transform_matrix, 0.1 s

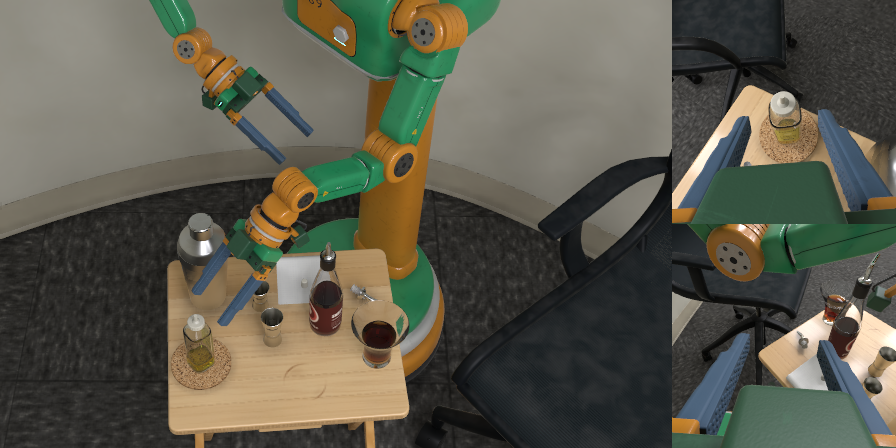R 263 57 894, -15 88 -46, 99 13 -7, 62. L 536 160 811, 69 -10 -71, -14 -99 0, 62. Camera 1140 958 2267, -46 -42 -78, -70 71 3
right matrix: 0.006 0.989 -0.147 0.263 0.462 0.128 0.878 0.057 0.887 -0.073 -0.456 0.894; gripper: 0.062
left matrix: 0.707 -0.136 0.694 0.536 -0.098 -0.991 -0.095 0.160 0.700 -0.001 -0.714 0.811; gripper: 0.062

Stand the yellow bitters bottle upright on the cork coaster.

right matrix: 0.006 0.989 -0.146 0.264 0.463 0.127 0.877 0.057 0.886 -0.073 -0.457 0.894; gripper: 0.063
left matrix: 0.707 -0.137 0.693 0.533 -0.098 -0.991 -0.096 0.160 0.700 0.000 -0.714 0.816
